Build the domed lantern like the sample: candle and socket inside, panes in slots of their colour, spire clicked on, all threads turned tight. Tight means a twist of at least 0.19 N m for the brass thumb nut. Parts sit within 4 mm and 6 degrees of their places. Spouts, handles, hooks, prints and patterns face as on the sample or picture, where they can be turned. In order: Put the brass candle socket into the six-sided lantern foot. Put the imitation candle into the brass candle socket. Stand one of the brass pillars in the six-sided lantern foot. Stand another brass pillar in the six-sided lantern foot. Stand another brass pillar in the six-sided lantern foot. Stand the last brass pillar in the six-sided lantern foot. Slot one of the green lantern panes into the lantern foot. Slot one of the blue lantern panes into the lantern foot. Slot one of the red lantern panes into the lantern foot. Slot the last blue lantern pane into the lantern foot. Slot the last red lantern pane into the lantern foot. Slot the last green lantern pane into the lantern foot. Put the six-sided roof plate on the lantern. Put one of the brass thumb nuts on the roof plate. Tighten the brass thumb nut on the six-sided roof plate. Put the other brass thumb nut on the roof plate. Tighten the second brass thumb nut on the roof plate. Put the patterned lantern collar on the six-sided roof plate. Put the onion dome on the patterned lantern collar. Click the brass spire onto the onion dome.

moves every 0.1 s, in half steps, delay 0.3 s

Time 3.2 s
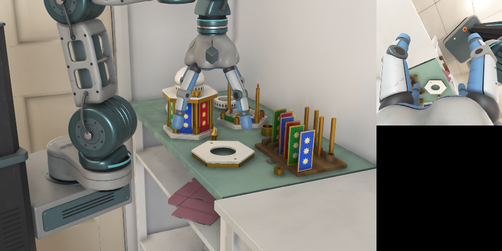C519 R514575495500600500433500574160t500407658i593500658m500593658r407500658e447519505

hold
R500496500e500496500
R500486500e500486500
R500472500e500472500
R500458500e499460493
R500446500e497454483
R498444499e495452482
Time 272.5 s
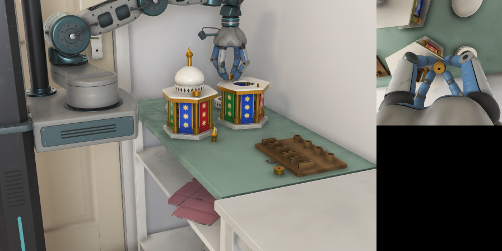C519 R537596668500600501546499589035t500473657i527500657m500527657r473500657e473531635

R500500500500392500500
R500500500500392500500
R500500500500392500500e498508502
R500500500500392500500
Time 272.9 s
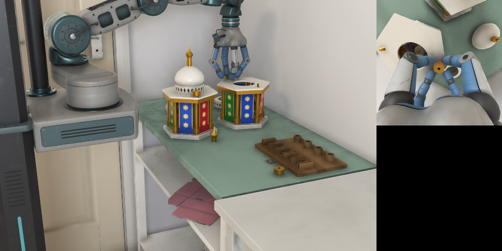C519 R537596668500600500468500595035t500473657i527500657m500527657r473500657e473531635

R500500500500390500500
R500498500500396500500e498502502
R500500498500420500500
R500500498500446500500
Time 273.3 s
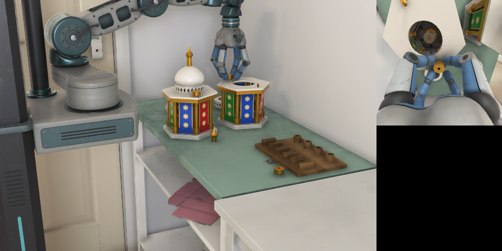C519 R537596668500600500410500544035t500473657i527500657m500527657r473500657e473532635

R500500500500458500500
R500500500502462500500
R502500502502462500500
R502498500500450500500
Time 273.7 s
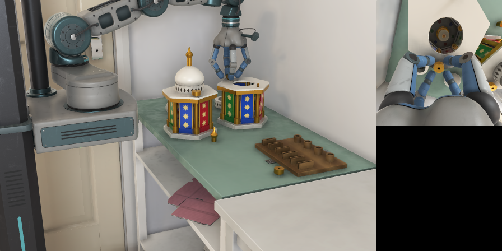C519 R537596668500600500401500485035t500473657i527500657m500527657r473500657e473531636

R500500500500422500500
R498504496500412500500
R500500496502426500500
R500500498502440500500
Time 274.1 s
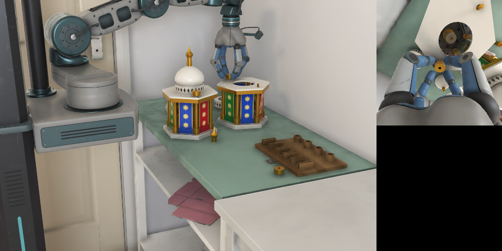C519 R537595669500600500411500455035t500473657i527500657m500527657r473500657e474536635

R500500500500446500500
R502500498500448502500
R502500498500448502500
R500500498502458502500
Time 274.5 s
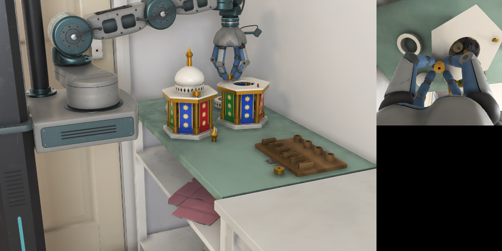C519 R537596668501600500448500414035t500473657i527500657m500527657r473500657e479540632

R500500500502478502500
hold
hold
hold
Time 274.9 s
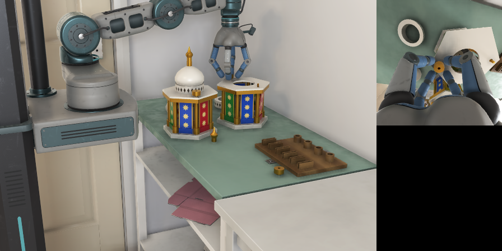C519 R537596668501600500483500402035t500473657i527500657m500527657r473500657e485540632

Rt500504500i496500500m500495500r504500500
hold
Rt500504500m500495500r504500500
Rt500504500i496500500m500495500r504500500
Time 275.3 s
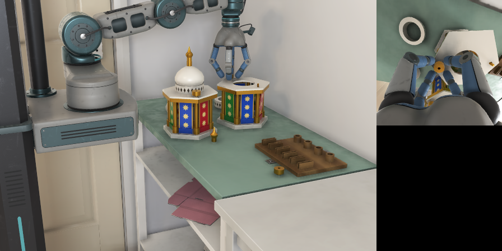C519 R537596668500600500485500401035t500473657i527500657m500527657r474500657e486539632

Rt500504500i496500500m500495500r504500500
Rt500504500m500495500r504500500
Rt500499500i496500500m500500499r500500501
Rt500502499i497500499m500495498r504500499
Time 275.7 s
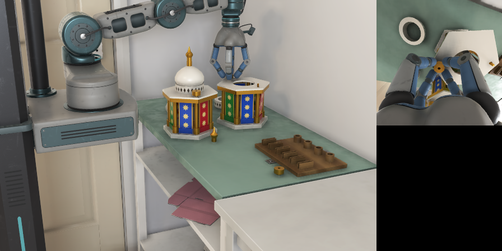C519 R537596668500600500485500401024t500478657i522500657m500521658r478500657e486539632

Rt500509496i487500494m500485493r514500493
Rt500514493i482500490m500479489r520500489
R500500500500510500500m500480490
R500498500500530500500t500512494e502500500
R500498500500556500500
R500498500500584500500t500512494i482500490m500480489r519500489
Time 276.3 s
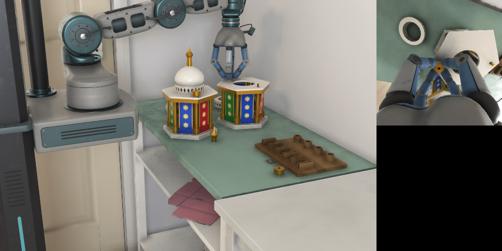C519 R537596668500600500484500401019t500481657i519500657m500519657r481500657e486539632

R500498500500602500500t500514493i480500489m500477487r522500488
R500498500500608498500t500515492i477500487m500475485r524500486
R500498500498608498500t500516491i476500486m500473484r525500485
R500498500498608500500
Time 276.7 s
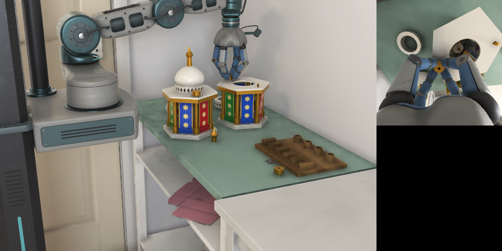C519 R537596668499600500440500420019t500481657i519500656m500519657r481500657e485539632

R500498500500608500500t500516492
R500498500500608498500
R500498500498608498500
R500498500498608498500
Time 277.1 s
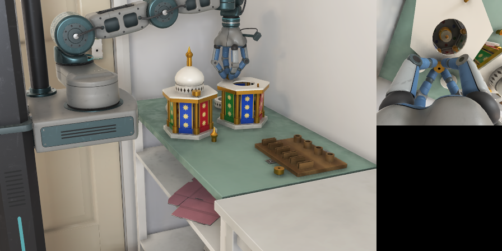C519 R537596668499600500401499487018t500481656i519500656m500519657r481500657e480539632

R500498500500608498500
R500498500500608500500
R500498500500606500500
R500498500498606500500
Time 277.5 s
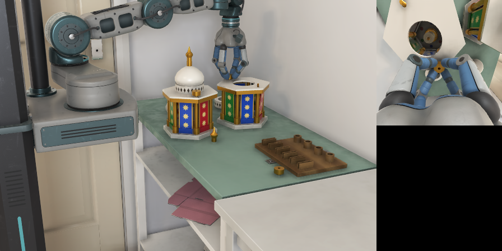C519 R537596668500600500422500562018t500481656i519500656m500518657r481500657e476540633

R498498500498608500500
R498498500498608500500
R498498500500608500500e494442498
R498498498500608500500
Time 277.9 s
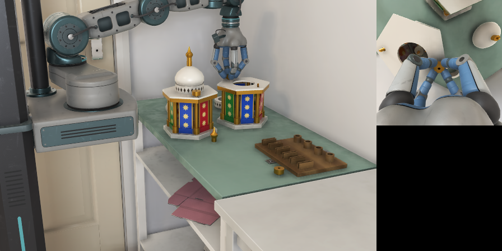C519 R537596668500600500490500599018t500481656i519500656m500518657r481500657e473538635

R498498498500608500500e496474496
R498498500500608500500
R498498500500608500500
R498498500500606500500e500500500
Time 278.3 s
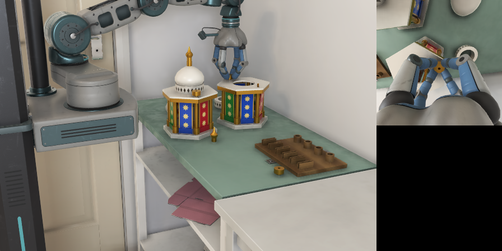C519 R537596668500600500564500577018t500481656i519500656m500518657r481500657e472531635

R498498500500608500500
R498498500500608500500
R498498500500598500500
R498498500500576500500
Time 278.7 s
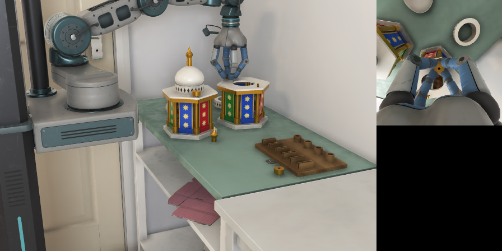C519 R537596668500600500600500508018t500481656i519500656m500518657r481500657e472531635

R498498500500560500500
R498498500500554500500
R498498500500552500500
R498498500500552500500
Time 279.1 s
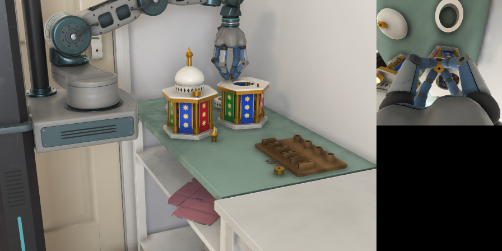C519 R537596668500600500584500446018t500481656i519500656m500518657r481500657e472531636

R498498500500552500500
R498498500500552500500
R498498500500552500500
R498498500500552500500
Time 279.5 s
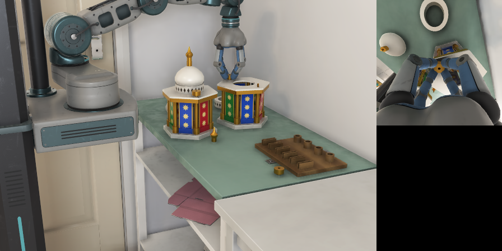C519 R537596668500600500557499418018t500481656i519500656m500518657r481500657e472530636

R498498500502542500500
R498498500502522500500
Re502510500
R500500500500496500500
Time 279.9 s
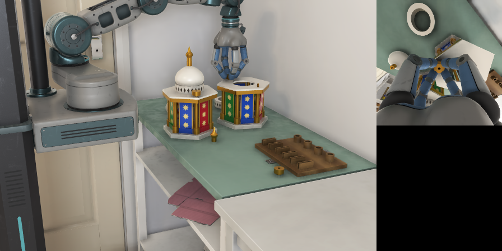C519 R537596668500600500523500403018t500481656i519500656m500518657r481500657e472530636

hold
hold
hold
hold
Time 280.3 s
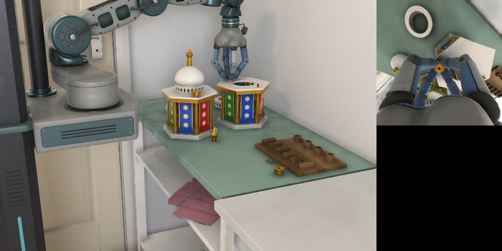C519 R537596668500600500519500402018t500481656i519500656m500518657r481500657e472531635

Rt500508496i487500493m500486493r513500493
Rt500499500i499500500m500500501r499500500
Rt500498500i502500500m500502500r498500500
Rt500496500i504500500m500504500r496500500
Rt500495500i506500500m500507499r495500500
Rt500494500i506500500m500507499r494500500
Rt500497501m500505500
Ri502500500m500502500r498500500
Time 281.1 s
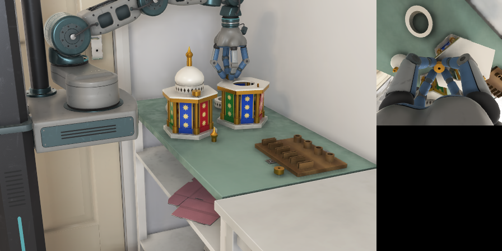C519 R537596668500600500519500402025t500477657i522500657m500522658r478500657e472531635

R500498500500488500500
R500498500500468500500
R500500500500440500500
R500500498500414500500
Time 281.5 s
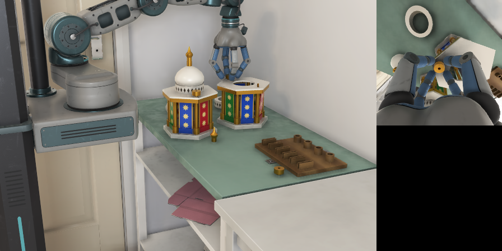C519 R537596668500600500520500402035t500473658i527500657m500527657r473500657e472531635

R500500498500398500500
R500498500500394500500
R500498500500404500500
R500500500500426500500e502504500
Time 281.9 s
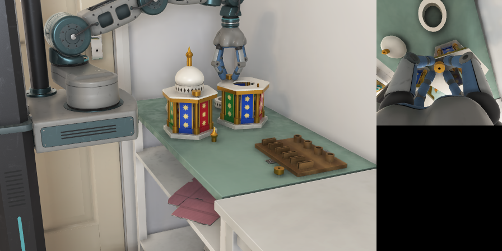C519 R537596668500600500564500423034t500473658i527500657m500527657r473500657e472530635

R500500500500454500500
R500500500500480500500
hold
hold
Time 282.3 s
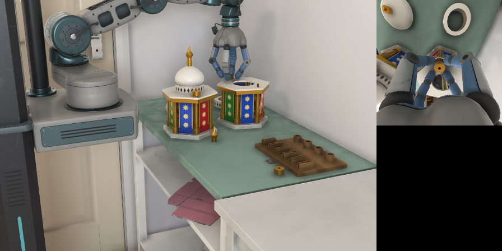C519 R537596668500600500597500475034t500473658i527500657m500527657r473500657e472529635

Rt500505500i496500501m500496501r504500501
hold
Rt500505500i496500500m500495500r505500500
Rt500506500i495500500m500494500r506500500
Rt500505500i494500500m500494500r506500500
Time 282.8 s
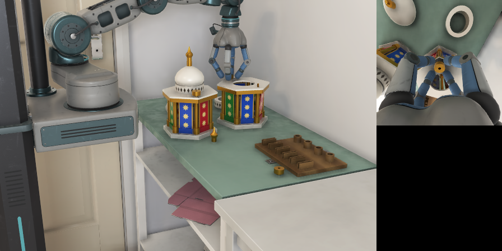C519 R537596668500600500598500480033t500474658i527500657m500527657r474500657e472530635

Rt500500499m500499500r506500500
Rt500505497i494500497m500492496r507500497
Rt500512494i484500491m500482491r517500491
Rt500518491i475500485m500473485r525500484
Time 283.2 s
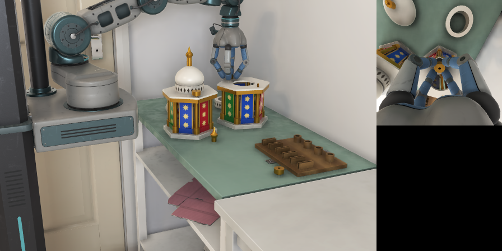C519 R537596668500600500598500480023t500480658i522500658m500522659r479500658e472530635

Rt500519490i473500484m500472484r527500483
R502498500500502500500t500518491r526500484
R502498500500520500500t500517491
R502498500500538500500
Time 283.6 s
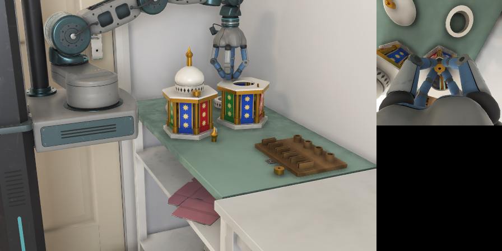C519 R537596668500600500598500480021t500481657i521500657m500521658r481500658e472530635

R502498500500548500500
R502498500500550500500e502506500
R500498498500550500500
R500498498500550500500
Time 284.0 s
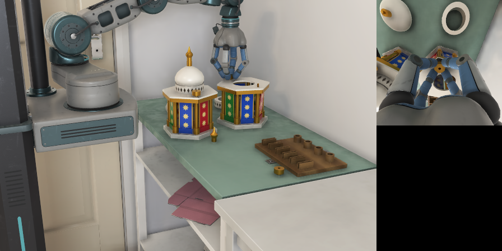C519 R537596668500600500593500463020t500481657i520500657m500520658r481500657e472529635

R500498498500552500500
R500498498500548500500
R500498498500532500500
hold
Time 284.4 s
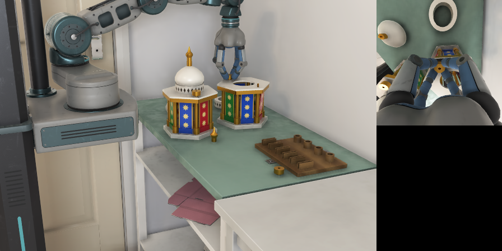C519 R537596668500600500574500432019t500481657i520500657m500520657r481500657e472530635

hold
hold
Rt500509496i487500493m500486493r513500493
R500500498500500500500t500501500i499500500m500501500r500500501
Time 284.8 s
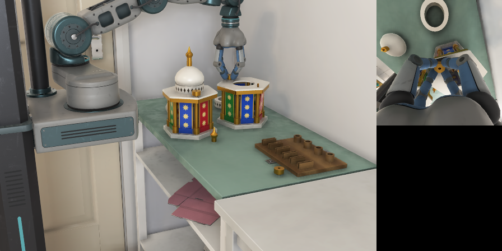C519 R537596668500600500561500420019t500481657i520500657m500520657r482500657e472529635

Rt500498500i502500500m500502500r498500500
Rt500496500i504500500m500504500r496500500
Rt500491499i509500499m500509499r490500499
Rt500490500i509500500r490500500
Rt500493500i506500500m500506500r493500500
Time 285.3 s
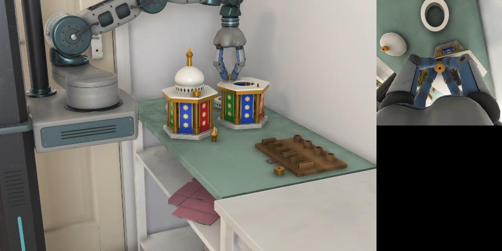C519 R537596668500600500561500421023t500479657i522500658m500522658r480500658e472529635

Rt500499500i499500500m500499500r501500500
R500490500t500507498i491500497m500491497r510500497
R500478500t500504500i496500500m500497500r503500500e500498500
R500464498t500504499i493500498m500493498r507500498
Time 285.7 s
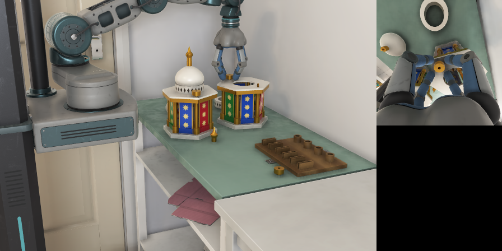C519 R537596668500600500561500420041t500470657i530500657m500530657r471500657e472529635

R501456492t500509497i485500494m500485494r514500494e496474496
R502460474t500502500i497500499m500497499r504500499e493462485
R502474452t500506498i491500496m500491496r509500496
R506490426500496500500t500494502i510500504m500510504r489500504
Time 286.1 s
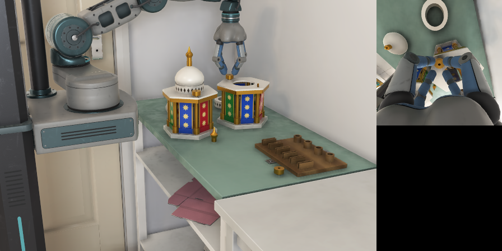C519 R537591668500600500561500420029t500475656i524500656m500523656r477500656e472528635

R508502406500492500500t500495502m500509504r490500504
R508512396500490500500
R509518394500488500500
R511520395500486500500
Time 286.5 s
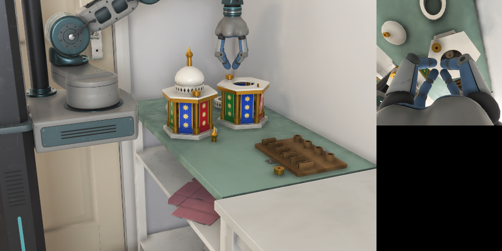C519 R538586656501600500562500422022t500478655i519500654m500519654r482500654e471522630

R511522393500484500500
R511524393498486500500e505478460
R513524395498486500500e509484463
R516526397498486500500
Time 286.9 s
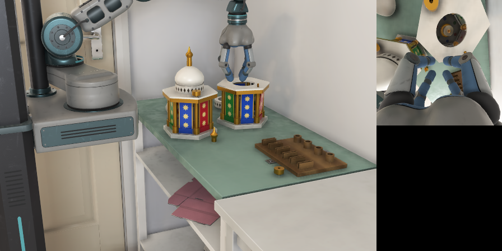C519 R540590633501600501569500428032t500474657i526500657m500525657r474500657e469519618

R520530397500486500500e525496464
R522530397500486502500e535490469
R526526400500486500500
R528524400500486500500
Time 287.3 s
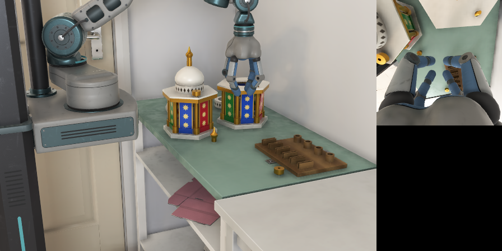C519 R543596611501600500577500436032t500474657i526500657m500525657r474500657e471516609

R526524398498486500500
R530524398498486500500
R528522398500486500500e540534457
R529524396500486498500
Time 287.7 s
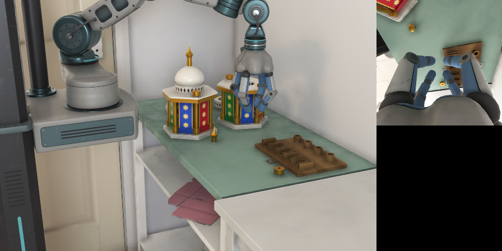C519 R548601589500600501583500444032t500474657i526500657m500525657r474500657e479517602

R528528398500486498500
R530536406498488500500
R527542414498490500500
R520548431500492498500e533542463
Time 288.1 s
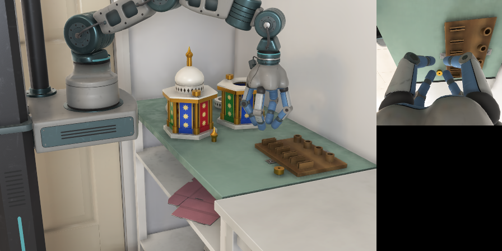C519 R554607567500600501589500453032t500474657i526500657m500525657r474500657e488523592

R512546453500494498500e522542472
R506540474e513530485
R505530490
R500520498
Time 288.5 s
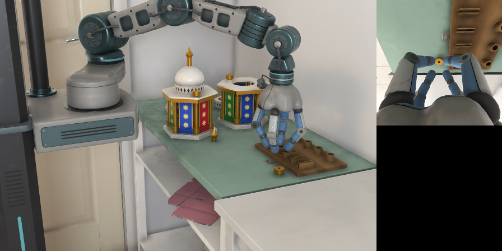C519 R559616550500600501592500460032t500474657i526500657m500526657r474500657e497531584

R500512498
R500508500
hold
R500502500
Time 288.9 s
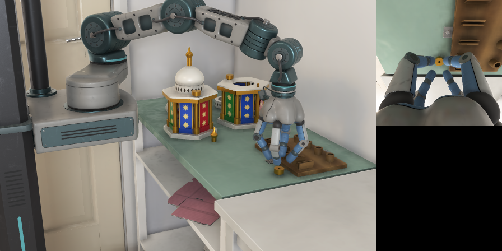C519 R560622548500600500592500461032t500474657i526500657m500526657r474500657e499536581

hold
hold
hold
hold
R500508500
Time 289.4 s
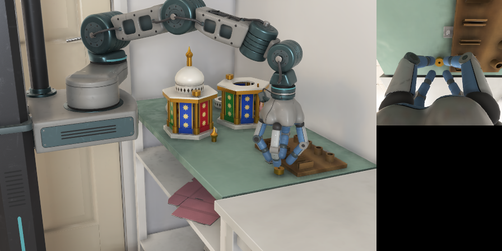C519 R560623548500600500592500461032t500474657i526500657m500526657r474500657e499536581

R500518498
R500526498
R500530498
R500524500
R500516500
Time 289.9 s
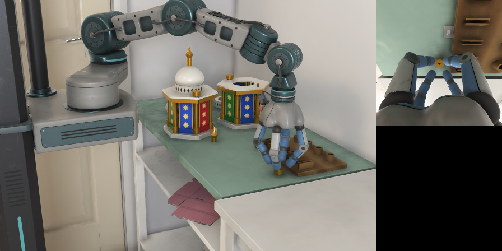C519 R560625547500600500592500461032t500474657i526500657m500526657r474500657e500537581

R500510500
R500506500
hold
hold
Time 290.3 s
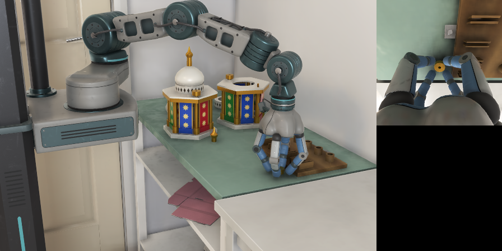C519 R560630547500600500592500461032t500474657i526500657m500526657r474500657e501539581

hold
Rt500504500i496500500m500495500r505500500
hold
Rt500505500r505500500
Rt500505500i496500500m500495500r505500500
Rt500499500i496500500m500499500r505500500
Rt500503499i496500499m500495498r505500498
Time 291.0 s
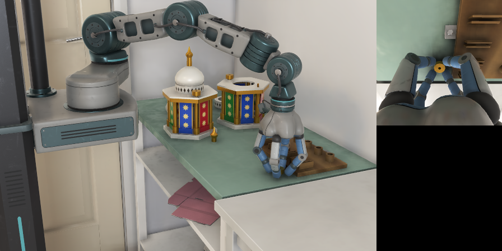C519 R560630547500600500592500461027t500477657i524500657m500523657r477500658e501540581

Rt500508496i488500494m500487493r513500493
Rt500514493i480500489m500479489r520500488
Rt500515493i478500488m500478488r522500488
Rt500514493r520500488
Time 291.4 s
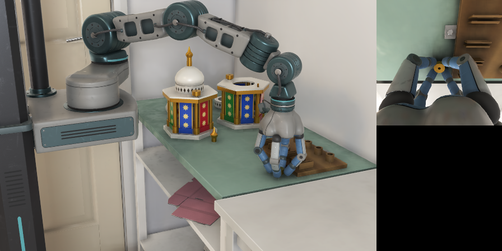C519 R560630547500600500592500461024t500478658i522500658m500521658r480500658e501540581

hold
hold
R500490500r520500489
R500478502
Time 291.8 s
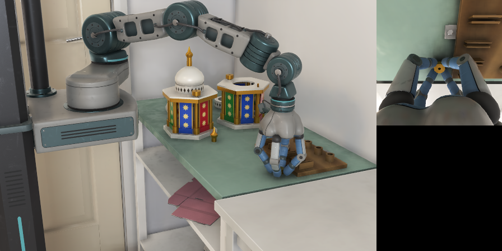C519 R560630547500600500592500461020t500480657i521500657m500519657r482500657e501540581

R499462510500496500500
R498450520500492500500
R499448538500482500500e478474524
R498456552500472500500
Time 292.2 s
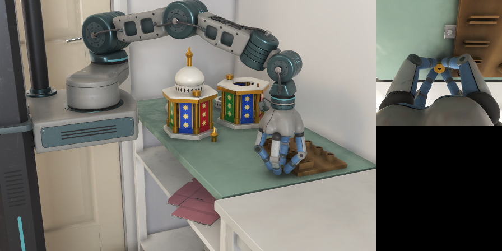C519 R560628547501600500592500461020t500480656i521500657m500519657r482500657e500539581

R499466560500466500500
R499472560500464500500
R499478560500464500500
R499482562500464502500
